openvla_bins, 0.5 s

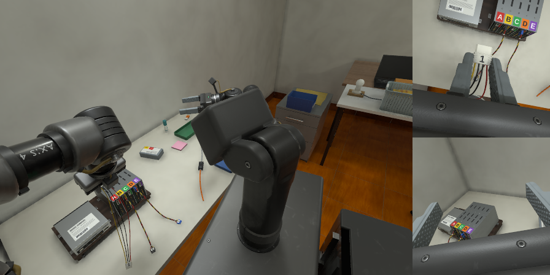R -94 -133 851, -99 12 6, -1 -53 85, 110. L -298 138 584, -36 54 76, 59 -50 63, 22. Base. Camera 813, -6 -81 -59

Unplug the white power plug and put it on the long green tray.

129 127 128 128 128 128 255 128 128 129 128 128 128 0 128 128 89
